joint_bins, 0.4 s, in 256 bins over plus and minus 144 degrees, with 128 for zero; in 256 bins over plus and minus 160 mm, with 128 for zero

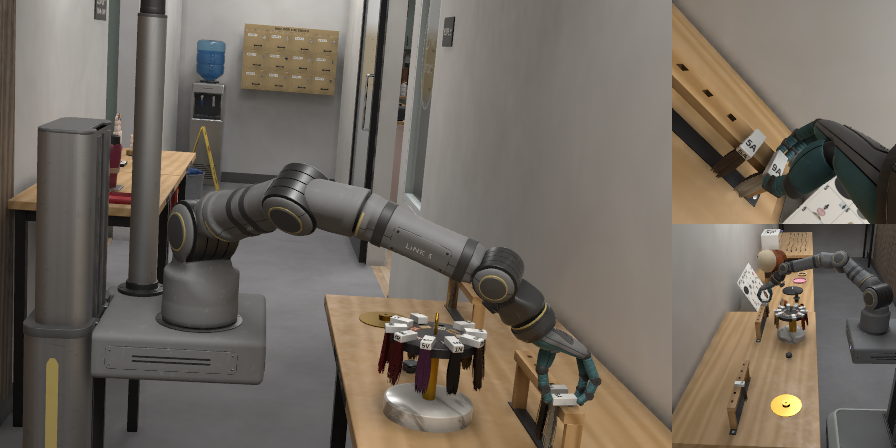R joints 59 63 46 59 -21 34 -32, 611 -300 121, 9 0 -100, 100 0 9, 31, tips 13 17 104, 17 61 106, 3 61 105. Torso joints 569. Base. Camera 146 -1509 594, 9 98 -19, 99 -8 8

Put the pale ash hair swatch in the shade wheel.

129 121 128 128 130 133 131 52 128 129 128 128 126 128 128 126 128 128 128 128 128
